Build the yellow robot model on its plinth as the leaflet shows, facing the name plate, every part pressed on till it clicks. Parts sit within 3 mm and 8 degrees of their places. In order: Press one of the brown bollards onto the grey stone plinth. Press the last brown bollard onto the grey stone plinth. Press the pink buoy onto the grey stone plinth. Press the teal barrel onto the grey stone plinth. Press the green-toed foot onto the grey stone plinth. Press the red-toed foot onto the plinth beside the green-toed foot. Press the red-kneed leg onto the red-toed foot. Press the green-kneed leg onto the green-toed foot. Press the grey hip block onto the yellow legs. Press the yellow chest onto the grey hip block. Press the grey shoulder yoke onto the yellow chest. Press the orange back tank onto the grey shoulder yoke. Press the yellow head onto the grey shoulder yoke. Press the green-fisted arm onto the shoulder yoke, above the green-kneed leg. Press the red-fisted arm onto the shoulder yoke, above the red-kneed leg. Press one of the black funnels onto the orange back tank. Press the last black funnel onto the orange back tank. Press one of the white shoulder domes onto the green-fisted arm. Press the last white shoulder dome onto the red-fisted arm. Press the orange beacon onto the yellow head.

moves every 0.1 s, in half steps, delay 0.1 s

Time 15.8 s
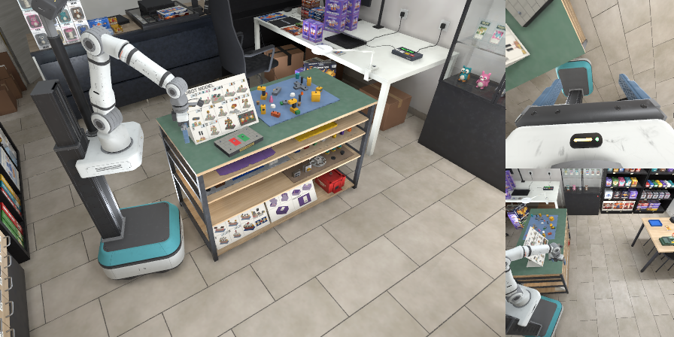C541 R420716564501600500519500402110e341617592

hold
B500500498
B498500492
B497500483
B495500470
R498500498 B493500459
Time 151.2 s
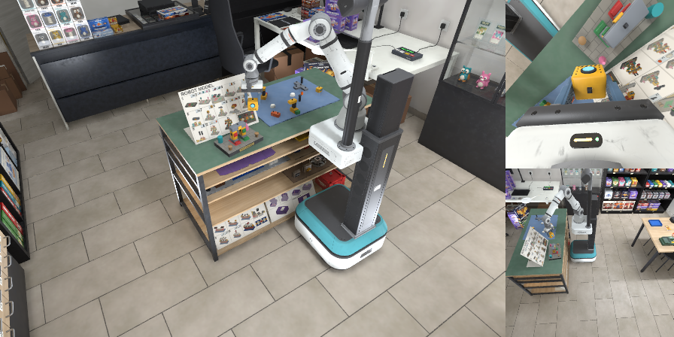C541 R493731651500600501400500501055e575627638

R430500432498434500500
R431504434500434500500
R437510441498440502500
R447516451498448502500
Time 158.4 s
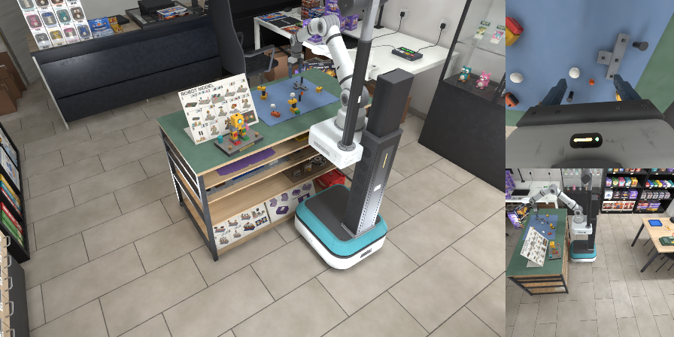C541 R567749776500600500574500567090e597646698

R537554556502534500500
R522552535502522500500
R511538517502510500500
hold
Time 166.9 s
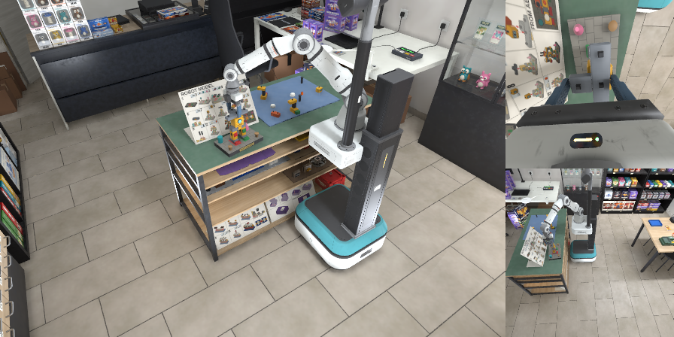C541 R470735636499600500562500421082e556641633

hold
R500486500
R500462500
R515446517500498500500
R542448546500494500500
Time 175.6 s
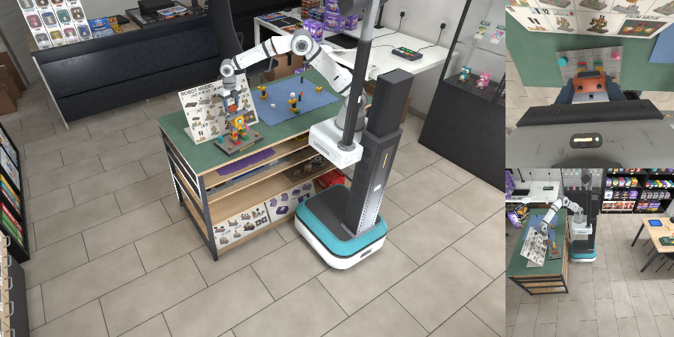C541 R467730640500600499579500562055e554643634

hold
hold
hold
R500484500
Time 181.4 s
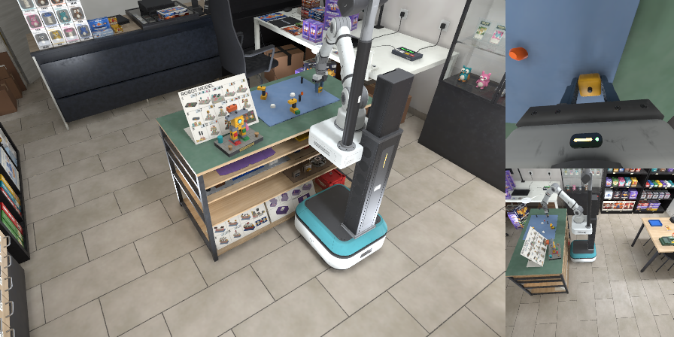C541 R607778771500600500572500570038e615652708

hold
R500494500
R500470498
R496440494
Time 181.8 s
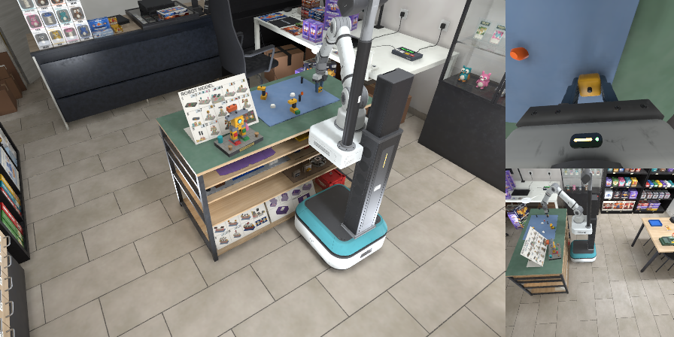C541 R607777771500600500572500570038e615651708

R483410481
R466394464
R447394443
R434406426498502500500
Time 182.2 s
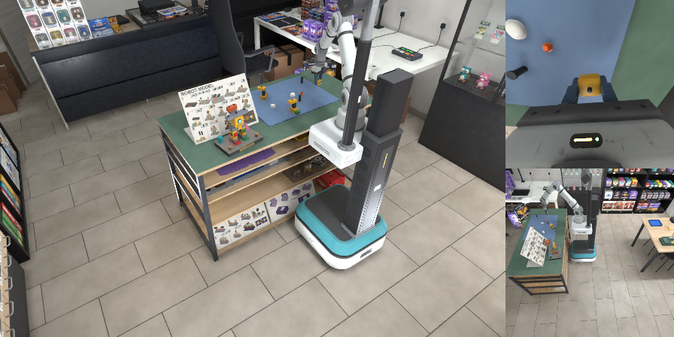C541 R602759766500600501572499570038e614642699

R424422416
R419432411498502500500
R413442407500502500500
R411448405
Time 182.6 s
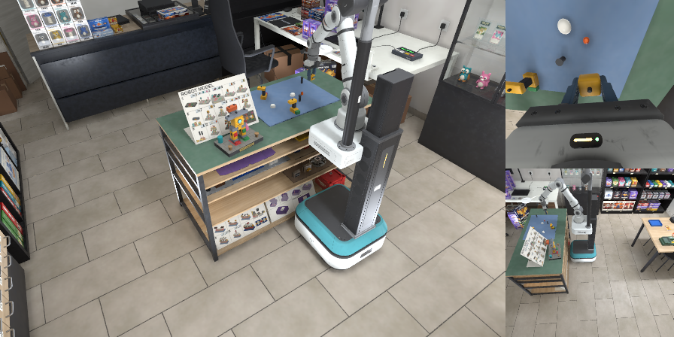C541 R587743750500600501573499569038e610629682

R409454403498502500500
R409458403
R407462403498502502500
R407464401498502502500
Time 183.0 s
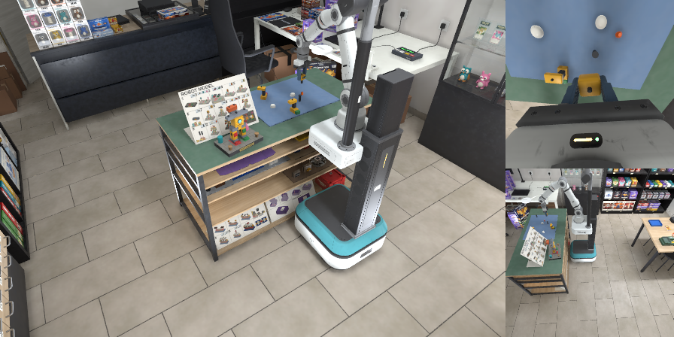C541 R568734731500600501574499568038e605622666

R407468401
R405472401500502500500
R405474401500504500500
R405476399
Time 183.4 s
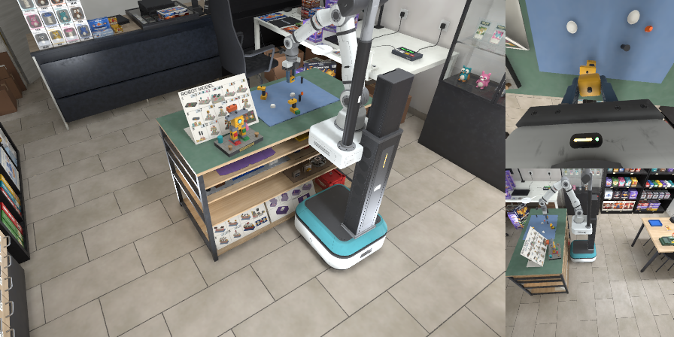C541 R550728711500600501575499567038e603619655

R403476399498502502500
R403480399498502502500
R403482399
R403484399
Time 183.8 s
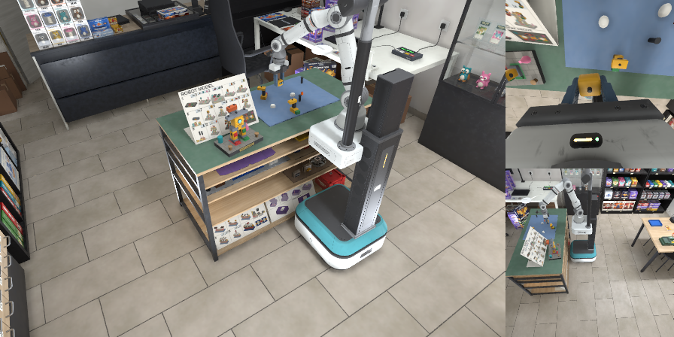C541 R531723691500600501576500565038e599618648

R401486399498502500500
R401488399
R401490399500504502500
R401490397
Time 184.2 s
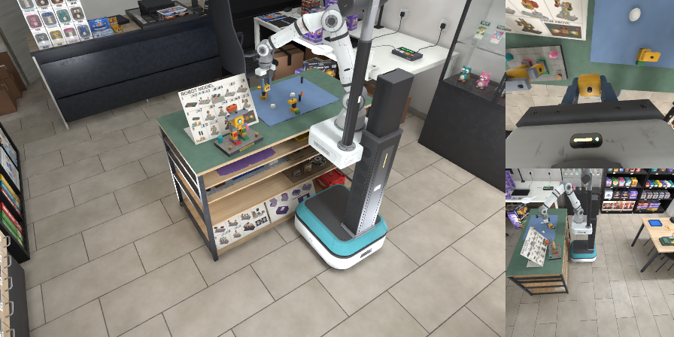C541 R511720672500600500576500564038e590620643

R401494397
R401496397498502500500
R401500399
R403502399
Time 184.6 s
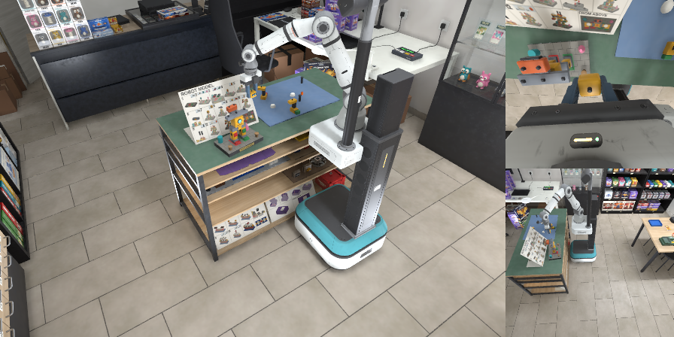C541 R492719651500600500578500563038e578625638

R411510407500502502500
R424518420
R451532447
R475540473
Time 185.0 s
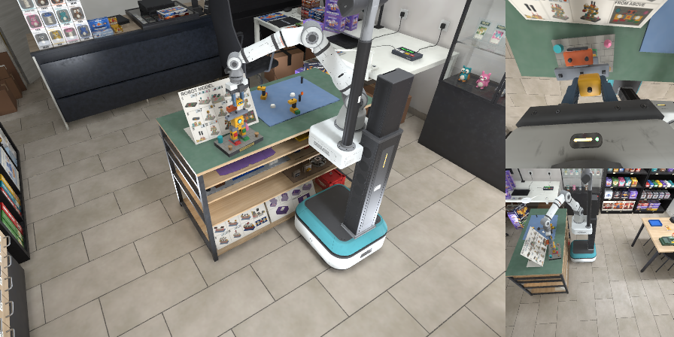C541 R475721634500600500578500562038e565633632

R492530494
R498512500
hold
hold
hold
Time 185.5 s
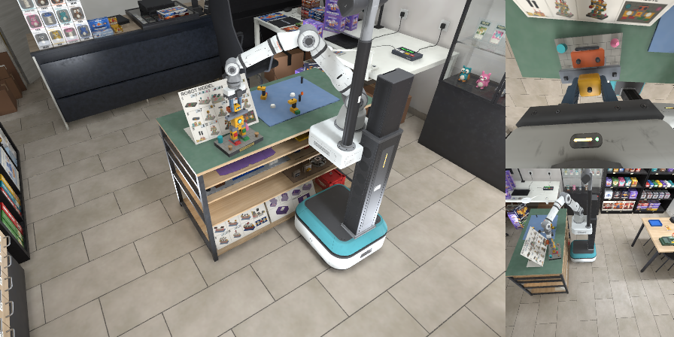C541 R473726632499600500578500562038e561636631

R500508500500502500500
R500514500
R500520500
R500518500498500500500
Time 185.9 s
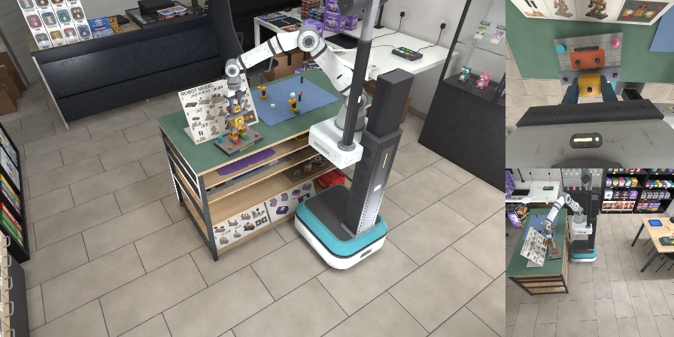C541 R473728632499600500579500561038e560637631

R500520500
R500522500
R500526500
R500532500
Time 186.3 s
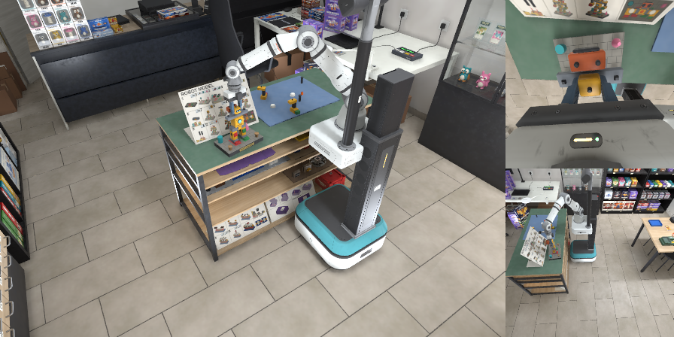C541 R473730632499600499579501561038e559638631

hold
hold
R500512500
R500502500
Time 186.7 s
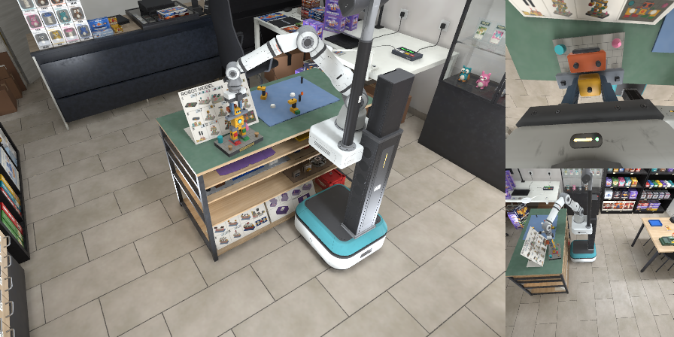C541 R473731632499600499579501561038e559638631

R500498500
hold
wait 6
R500498500500500500511
hold
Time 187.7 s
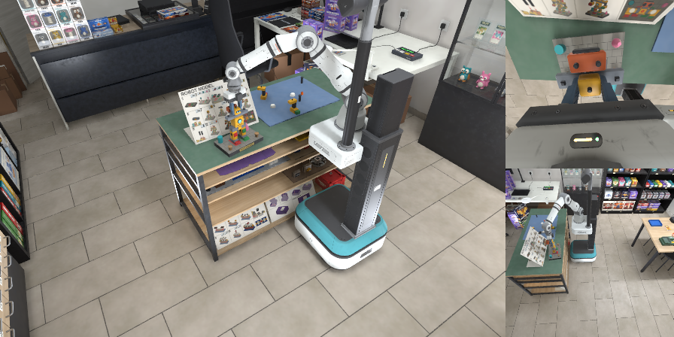C541 R473731632499600499579501561038e559638631

hold
hold
R500486500
R500460500
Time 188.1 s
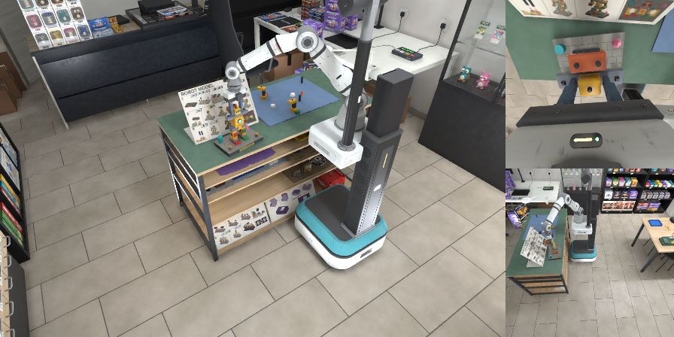C541 R473731632499600499579501561049e559638631

R513438511500494500500
R534432530500482500500
R559446553500470500500
R574470570500462500500
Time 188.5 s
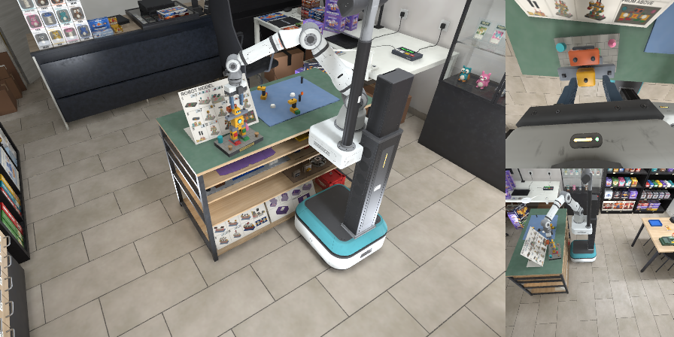C541 R476721635499600499576501565049e564634632

R584490579500456498500
R586500581502454498500
R588504581502454500500
R588508581500456500500
